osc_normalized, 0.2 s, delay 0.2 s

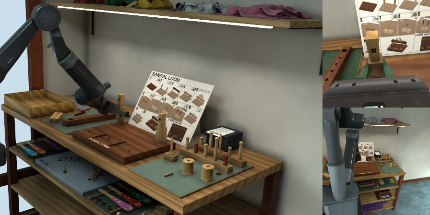R 729 -111 93, 87 0 -49, -1 -100 0, 33. Base. Camera -390 -1562 626, 67 70 -26, 73 -68 5

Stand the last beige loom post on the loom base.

[-0.003, 0.001, -0.026, -0.003, 0.003, -0.002, 1.00, 0.000, 0.000, 0.000]
